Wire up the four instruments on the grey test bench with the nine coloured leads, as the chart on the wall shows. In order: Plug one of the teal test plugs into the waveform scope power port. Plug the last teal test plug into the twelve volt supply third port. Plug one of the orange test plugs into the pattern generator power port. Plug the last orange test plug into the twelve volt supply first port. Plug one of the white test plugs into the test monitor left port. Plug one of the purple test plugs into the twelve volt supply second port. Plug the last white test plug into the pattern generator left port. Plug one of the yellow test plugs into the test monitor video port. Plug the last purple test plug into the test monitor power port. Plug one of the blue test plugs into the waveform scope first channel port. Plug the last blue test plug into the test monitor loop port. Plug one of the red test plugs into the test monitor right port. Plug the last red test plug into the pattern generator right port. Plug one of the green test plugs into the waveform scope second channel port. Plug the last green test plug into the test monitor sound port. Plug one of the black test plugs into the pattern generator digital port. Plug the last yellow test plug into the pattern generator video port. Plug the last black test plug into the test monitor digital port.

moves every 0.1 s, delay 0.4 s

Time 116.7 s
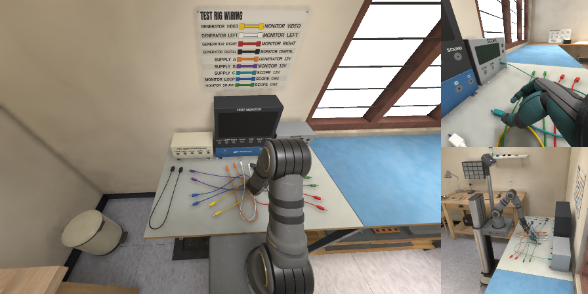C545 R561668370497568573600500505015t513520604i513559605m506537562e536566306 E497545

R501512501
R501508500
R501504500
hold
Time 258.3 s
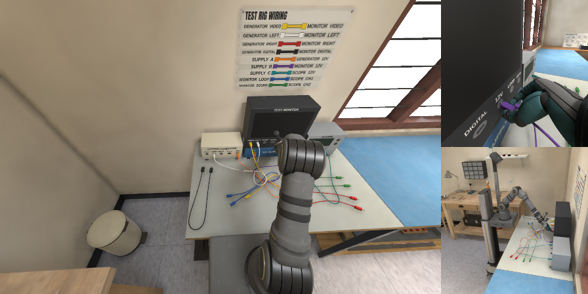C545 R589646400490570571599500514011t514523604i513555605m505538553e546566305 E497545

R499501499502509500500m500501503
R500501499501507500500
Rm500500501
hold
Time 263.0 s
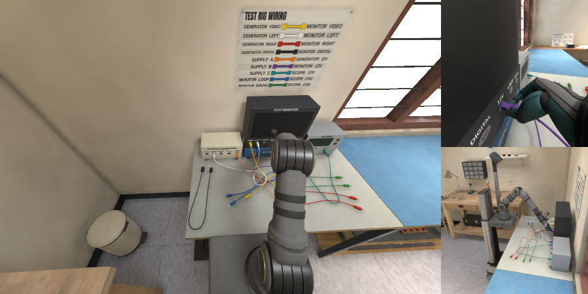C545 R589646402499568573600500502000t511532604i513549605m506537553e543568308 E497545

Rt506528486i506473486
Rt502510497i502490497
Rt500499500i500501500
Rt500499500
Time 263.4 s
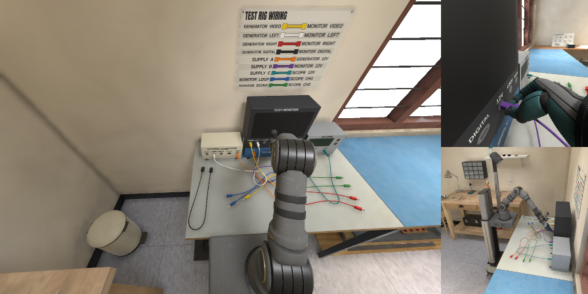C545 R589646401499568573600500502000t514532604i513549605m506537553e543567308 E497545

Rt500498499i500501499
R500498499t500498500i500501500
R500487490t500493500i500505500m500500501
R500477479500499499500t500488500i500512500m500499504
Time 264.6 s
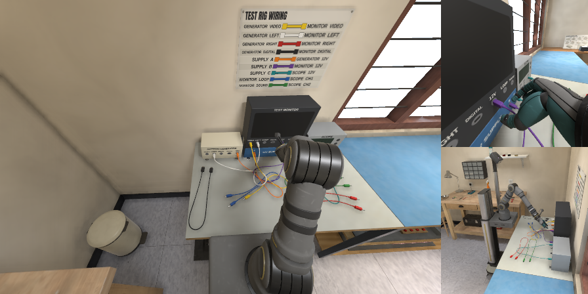C545 R583640388482568571597499525019t513517604i512562605m506537560e549556291 E497545

R469511470500463501500
R469511471500463501500
R469512471499463502500
R469512471499464501500
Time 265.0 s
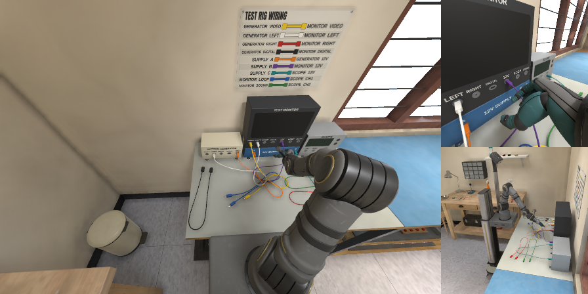C545 R572644377456569558579499561019t513517604i512561605m506537562e559555282 E497545

R469511471499464501500
R469511471499464501500
R469511471499464501500
R468512472499464501500
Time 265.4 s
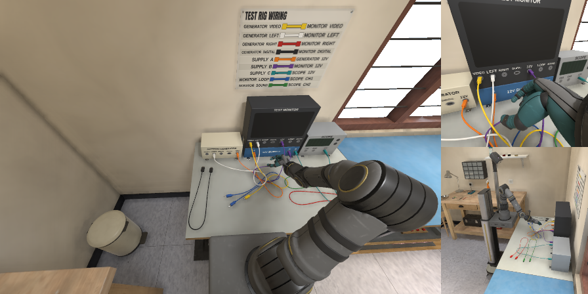C545 R561647366436569534546499589019t513517604i512561605m506537562e567557278 E497545

R468512472500464501500
R467512472500464501500
R467513472500464500500
R467514472499466500500e505513519
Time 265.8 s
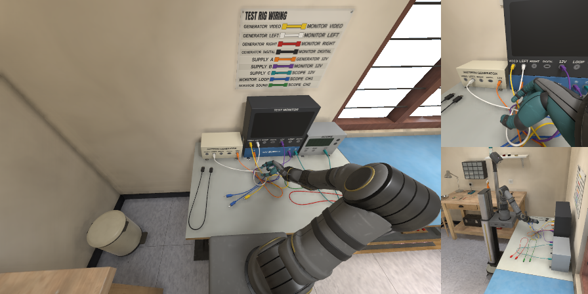C545 R549651355428569504506500600019t513517604i512561605m506537562e570560281 E497545

R471517475499471500500
R475518479499478500500
R481519485500487500500
R486519489
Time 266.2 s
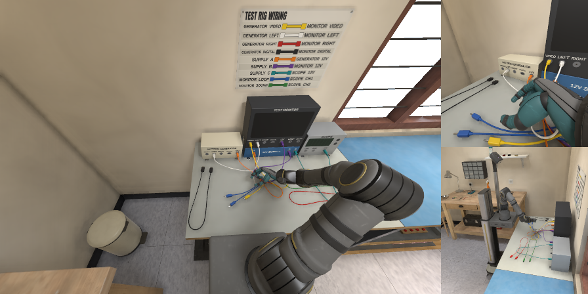C545 R538656344432569474464499593019t513517604i512561605m506537562e572564287 E497545

R492514494500498500500
hold
hold
hold
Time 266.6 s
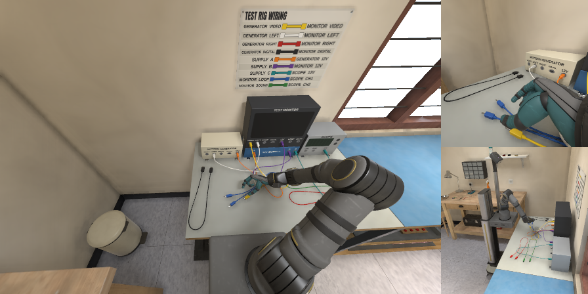C545 R530662336441568458442500581019t513517604i512561605m506537562e574568292 E497545

hold
R489504496i500499500
R479510491500501500500t500506500i501493499m500500499
R471515487t499501500i500498500m499500500e506508504
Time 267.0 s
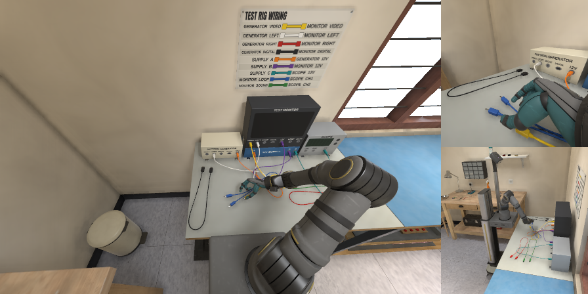C545 R528665335441568457441500581019t513517604i512561605m506537562e574569293 E497545

R471517487500501500500t500505499i501494499
R477517490500501500500t500499500i500502500
R485516494
R493516497
R497515499
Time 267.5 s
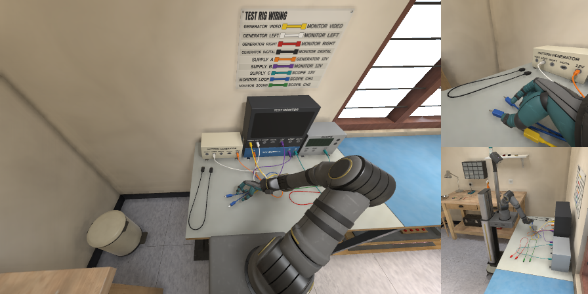C545 R521668332441568457442500581015t513520604i513558605m505537562e576571294 E497545

R500512500
R500508500
R500505500
hold
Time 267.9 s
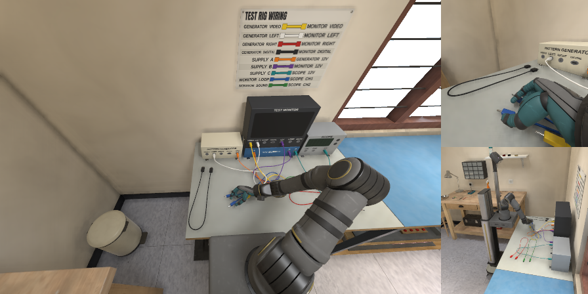C545 R516674330440568458442500582016t513519604i513559605m505537562e578576297 E497545

hold
hold
Rt499502500i499499500
Rt499504500i499497500
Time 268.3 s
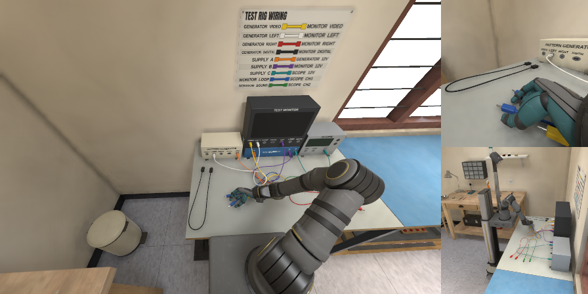C545 R516677330440568458442500582016t513519604i513559605m505537562e579578298 E497545

Ri500497500
Rt500503500i500496500
Rt500503500i500496500
Rt500503500i500496500
Rt499503500i500496500
Rt499503500i500496500
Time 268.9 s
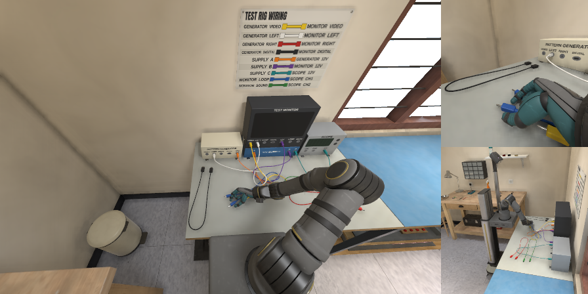C545 R516677330440568458443500582012t513523604i513557605m505537562e579578298 E497545

Rt499503500i500496500
Rt499503500i500495500
Rt499504500i500495500
Ri501495500
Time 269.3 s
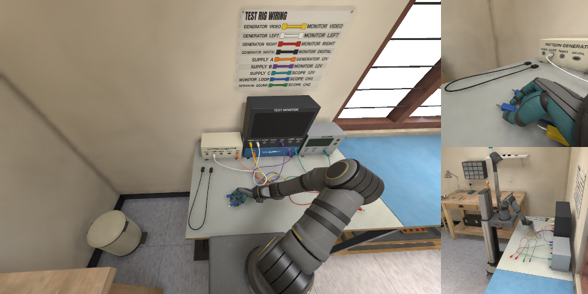C545 R516677330440568458443500582006t513526604i513553605m505537562e579578298 E497545

Rt500504499i501496499
Rt501511496i502489495m501500498
Rt501518493i503483492m501500497
Rt501513495i502488495
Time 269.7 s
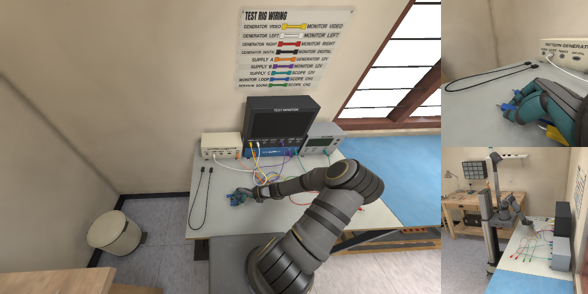C545 R516677330440568458443500582003t513527605i513549606m505537562e579578298 E497545

Rt500507498i501494498m500500497
hold
R500497501m500500497
R500483501i501492497
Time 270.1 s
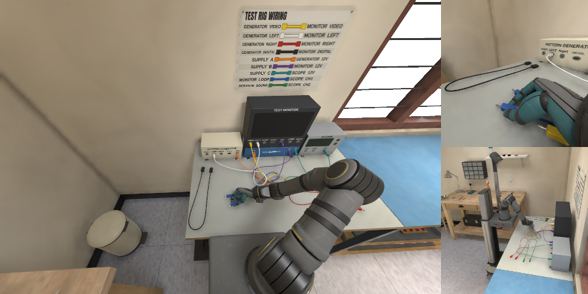C545 R516677330440568458443500582001t514529604i514548605m506537560e579578298 E497545

R497466502500500501500
R485454508498500503500m500500498e480469486
R472450514496500506500t501510497i501491497m500500498e477474490
R462450519495500508500t501512496i501490496m500500498e477480496
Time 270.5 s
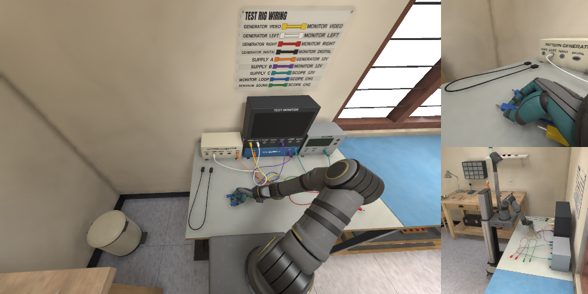C545 R516676330440568458443500582002t513528604i514548605m506537557e578577297 E497545

R457451522494500508500t502513495i502488495m500501498e477484499
R456451522494501509500t502515494i503486494
R456450521494502509500t502516494i503484494
R458448518495503509500t502517494i503483493
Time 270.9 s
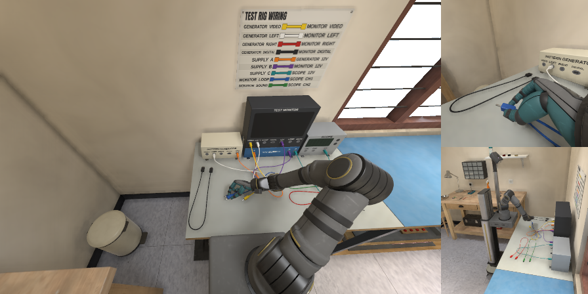C545 R508659334437564456443500582001t513528604i513548605m506537554e570567294 E497545

R459447516495505508500
R463444513496508508500
R470444510496511507500e476478472
R496451511498519505500
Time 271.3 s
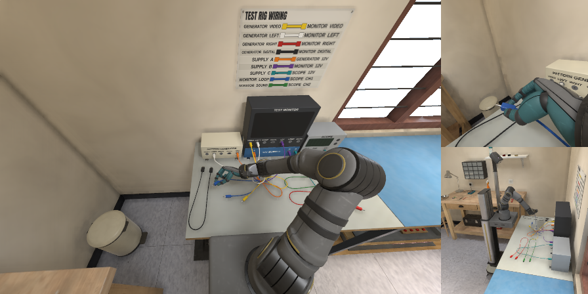C545 R493641341431554453444500583001t513529604i515548605m506538553e562562293 E497545

R525464514499527503500
R550480518500531501500
R562494519500531499500
R567503519500529498500
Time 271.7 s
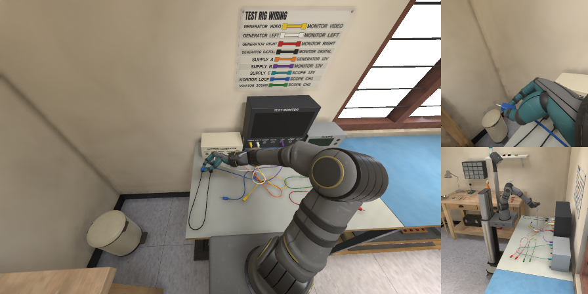C545 R483622346421547460455500589001t513529604i514548605m506538553e553554284 E497545

R569508518501528497500
R569511517500527497500
R568513516500526496500
R568514516499525496500
